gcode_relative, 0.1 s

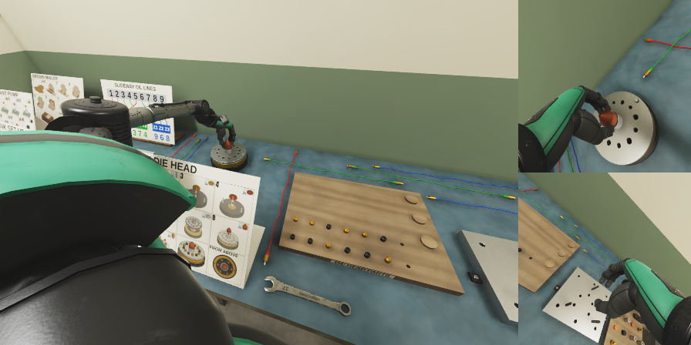R 602 -300 307, 1 0 -100, 87 50 1, 31, tips 15 23 124, 24 70 125, 6 70 125, -10 40 66, -21 39 60. L 488 655 101, -1 1 -100, -98 -19 0, 26, tips 15 -27 124, 24 -68 126, 6 -68 125, -10 -43 56, -22 -42 51. Base. Head 43 40. Camera 72 60 558, 54 52 -66, 69 -73 -2

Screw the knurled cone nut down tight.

T2 G91 G1 X0.4 Y-0.1 Z0.0 A-0.3 B0.0 C-5.7 S10.9
